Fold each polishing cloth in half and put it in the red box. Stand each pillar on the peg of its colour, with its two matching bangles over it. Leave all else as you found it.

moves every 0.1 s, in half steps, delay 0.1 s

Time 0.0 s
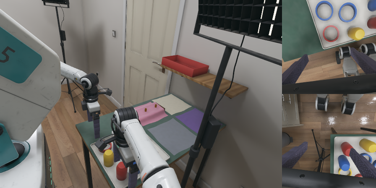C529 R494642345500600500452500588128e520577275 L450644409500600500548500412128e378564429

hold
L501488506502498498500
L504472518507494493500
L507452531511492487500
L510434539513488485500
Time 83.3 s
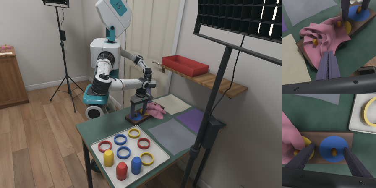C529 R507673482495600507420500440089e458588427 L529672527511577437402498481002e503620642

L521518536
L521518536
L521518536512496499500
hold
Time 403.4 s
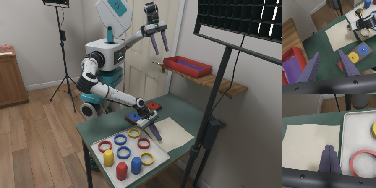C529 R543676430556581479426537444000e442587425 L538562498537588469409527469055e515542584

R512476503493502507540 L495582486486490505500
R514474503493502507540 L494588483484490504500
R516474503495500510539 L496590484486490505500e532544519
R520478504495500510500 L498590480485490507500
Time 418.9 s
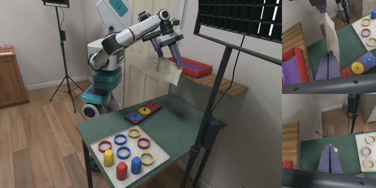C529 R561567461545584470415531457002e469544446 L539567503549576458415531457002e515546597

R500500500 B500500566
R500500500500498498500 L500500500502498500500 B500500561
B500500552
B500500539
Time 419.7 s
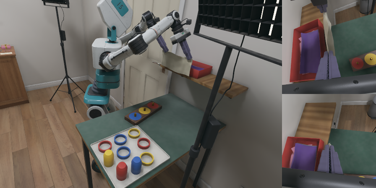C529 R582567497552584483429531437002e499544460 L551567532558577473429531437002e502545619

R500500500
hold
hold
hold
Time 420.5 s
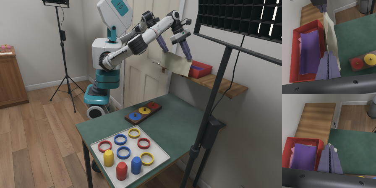C529 R582567496552584483429532437002e499544460 L551567532558577473429531437002e502545618

R530502527498500502500 L532502525498500502500
R537502532 L539502532
R541500532498502502500 L541500534498500502500
R539502532 L541500534
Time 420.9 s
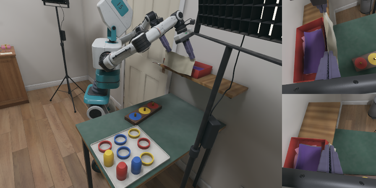C529 R589567502551584482429530437002e504543467 L558567537557577472428530437002e503548622

R539502532498500500500 L539502534498500502500
R539504532498500502500 L539504534
R539512532498500502500 L539512532498500502500
R537520532498500502500 L537520530498500502500
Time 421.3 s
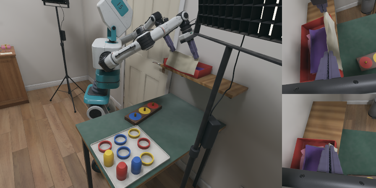C529 R598568509549585481427527437002e510542479 L567568545556578470428528437002e505550626

R534526527498500502500 L533526529498500502500
R530532525496500502500 L530530527498500504500
R530534525496500502500 L530534525498500504500
R530536525496500502500 L530536525498500504500e504520524
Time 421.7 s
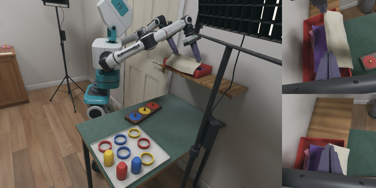C529 R605574515547586479427524436002e515544490 L574574551554578469427525436002e507555630

R528536525498500502500 L528536525496500502500
R528536527498500502500 L528536527498500502500
R530534527 L528536525
R530536527 L530536527
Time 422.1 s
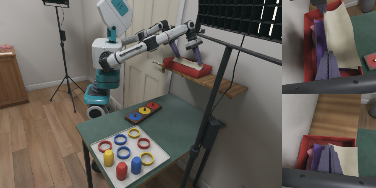C529 R612583521545586477426522436002e519549500 L580582557552579467426522436002e508560635

R532532527502500496500 L532532527502498498500
R534528527505500492500 L531530529505498494500
R526522523507500493500 L526522523505500492500
R519516516505498494500 L517516516505500494500
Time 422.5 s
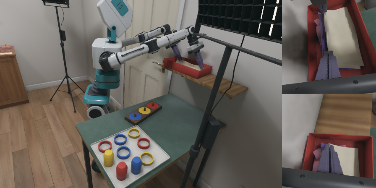C529 R619590527548585480427526437002e522555509 L588590563555578470427526436002e509566639

R509508507 L507508507
hold
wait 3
L502498500
hold
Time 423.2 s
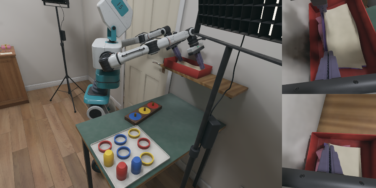C529 R620591528549585481428528436002e522556509 L589591564556578471428528436002e510566639

L500498500
hold
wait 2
R500500500500500500514 L500500500500500500514
hold
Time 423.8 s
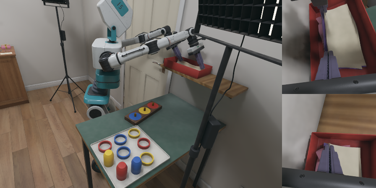C529 R620591528549585481428528436002e522556509 L589590564556578471428528437002e510566639

hold
hold
hold
hold
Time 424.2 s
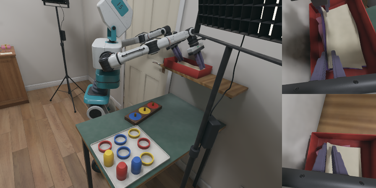C529 R620591528549585481428528436016e522556509 L589590564556578471428528436016e510566639

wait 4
R506498505504500496500 L504498502505500494500
R511494509509502491500 L509496507509502489500
R513492511516502483500 L513494511513502485500
R515488513518500482500 L515490515516500481500
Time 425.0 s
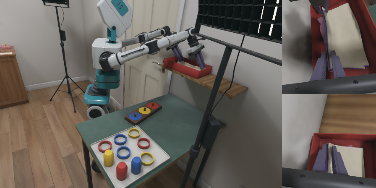C529 R622590529553583484429534439016e522555507 L590590565560576474429534439016e509566639

R511480509515498485500 L511482509514500483500
R505472509511500489500 L505474507511500489500
R502468502505500492500 L500468502507500495500
R498468498502500496500 L498466498
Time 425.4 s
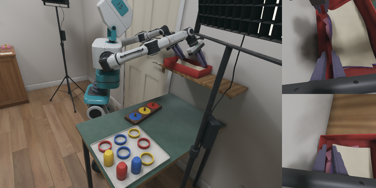C529 R623586531562578492433547443016e521554498 L592585567567571481433547442016e509564639

R496472496 L496474496500500498500
R498482498 L498482498
R498492500
L500498500
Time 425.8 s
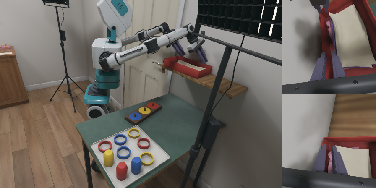C529 R623580531563578493434548443016e520551498 L592580566568571481434548443016e508561638

hold
hold
R487488489498498502500 L485490491500498504539
R472476479497498506500 L470478481499498508500e494474481
R457464468497498510500 L455464470499498510500e490464473
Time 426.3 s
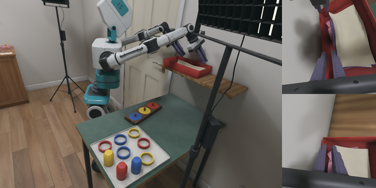C529 R621579529562578492434547442016e519550495 L590579565567572481433547442016e507558636

R447460461495498512500 L445456467497496514500
R444456459493498511500 L439456462497496516500
R440460458495498512500 L435460460499496516500
R438468458499498514500 L431466459500496516500
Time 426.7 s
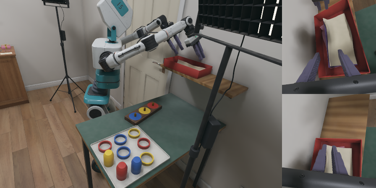C529 R611571522557582490431540440016e516545490 L579571558561577481431540440055e506552630

R436476456501496514500 L429472461502496516500
R436480458503496512500 L429476461504494516500
R437482460503498512500 L431478461504494516500
R451486469503498510500e477488470 L445482469503498512500
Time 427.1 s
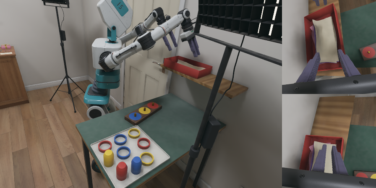C529 R597565513549587492430534438016e510542480 L564564550551584484429532438055e502545619

R466490479501498508500 L464486481501498508500
R483494490 L483494492
L496498498500500502500
hold
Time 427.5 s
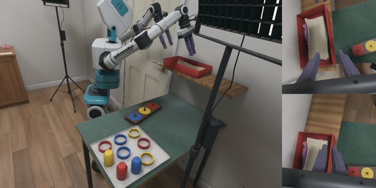C529 R589562508545589494429531437016e506540475 L555561545546588487428528437055e499542612

hold
R487512485498500500540
R475524470496498502540
R462536452496498502540
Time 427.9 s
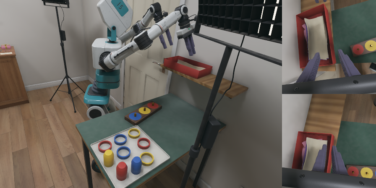C529 R587564506545589493429530437016e505542470 L555561545545588486428528437055e499542612

R453544443494498503540
R447548441492498503537
R447548441493498505500
R447548439493498505500
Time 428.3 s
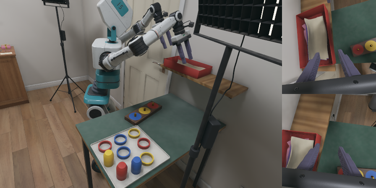C529 R578572495544589489429527434066e499547458 L555561545546588486428528437055e499542612

R448548437493498505500
R450548437493496505500
R452548437493496505500
R452548435495496508500
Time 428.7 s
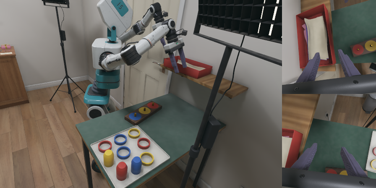C529 R567583482542590486430522432072e490556444 L555561545546588486428528437055e499542612

R454548435497494512500
R456548434497494512500
R456550432495494512500
R456548432495494510500
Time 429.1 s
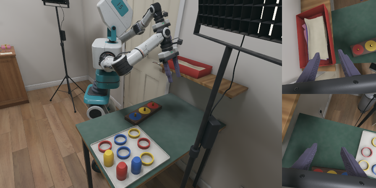C529 R556595465536592485432514428072e478569433 L555561545546588486428528437055e499542612

R456548434497494510500
R458546434497494510500
R458546434497494510500
R456548432497494510500
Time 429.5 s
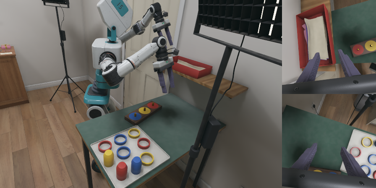C529 R547604453531594484435509424072e470578429 L555561545546588486428528437055e499542612

R456548432495496512500
R456546432495496512500
R456546434497494510500
R456548432497494510500e460550500
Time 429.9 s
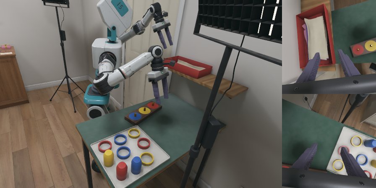C529 R536616436524596483438501421072e457590427 L555561545546588486428528437055e499542612

R456548432495494510500e464548503
R458546434495494510500e456528502 L500502500
R456546432497494510500e448508501
R456544432499494510500e450496501
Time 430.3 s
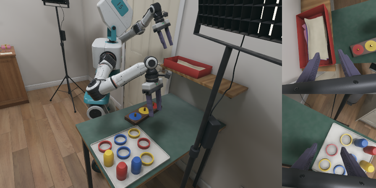C529 R528625423518597482442496419072e450597427 L555561545546588486428528437055e499542612

R454542431499494508500e449494503
R452538431501494506500e457496504
R452536431505492507500e467504505 Le496494502
R452536433507492507500e480506504
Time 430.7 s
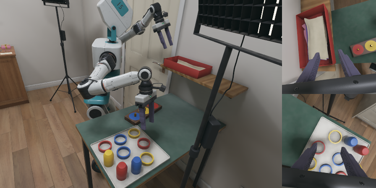C529 R518634408513598483447493416072e440596428 L555561545546588486428528437055e499542612

R454536433507492507500e484508504
R452536431507492509500
R452536431507492509500
R452534431505494507500
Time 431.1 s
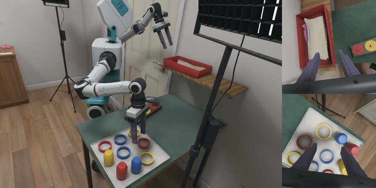C529 R507642393508599491453496412072e436597429 L555561545546588486428528437055e498541613

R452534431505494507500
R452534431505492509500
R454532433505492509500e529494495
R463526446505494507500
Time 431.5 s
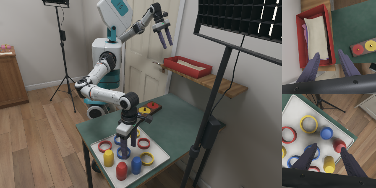C529 R495651376502600498458499409072e440595428 L555561545546588486428528437055e498541613

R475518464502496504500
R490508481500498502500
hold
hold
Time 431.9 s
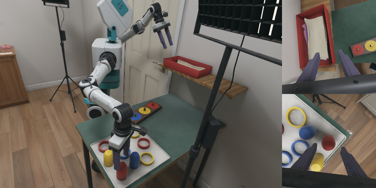C529 R490654369500600501461500408072e443594427 L555561545546588486428528437055e498541613

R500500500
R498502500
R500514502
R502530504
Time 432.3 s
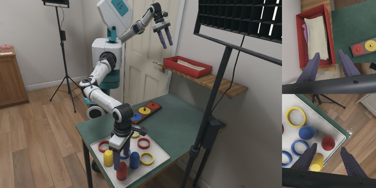C529 R490654369500600500461500408072e443594427 L555561545546588486428528437055e498541613

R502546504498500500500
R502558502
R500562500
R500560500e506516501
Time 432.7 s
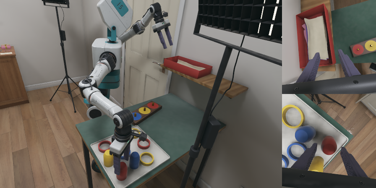C529 R491664370500600499461499408072e442595427 L555561545546588486428528437055e498541613

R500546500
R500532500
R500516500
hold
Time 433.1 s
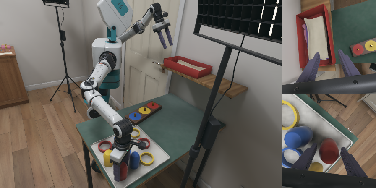C529 R490674370500600499461499408072e443598428 L555561545546588486428528437055e498541613

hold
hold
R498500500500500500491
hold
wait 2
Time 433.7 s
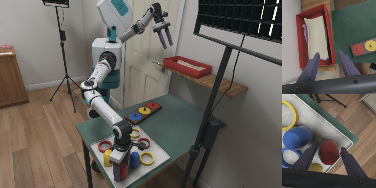C529 R490675370500600499461499408066e443598428 L555561545546588486428528437055e498541613

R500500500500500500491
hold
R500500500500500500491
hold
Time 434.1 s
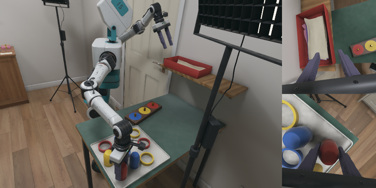C529 R490675370500600499461499408054e443598428 L555561545546588486428528437055e498541613

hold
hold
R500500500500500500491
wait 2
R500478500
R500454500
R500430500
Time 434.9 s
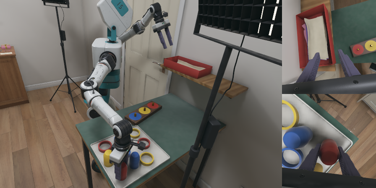C529 R491673370500600499461499408051e442597428 L555561545546588486428528437055e498541613

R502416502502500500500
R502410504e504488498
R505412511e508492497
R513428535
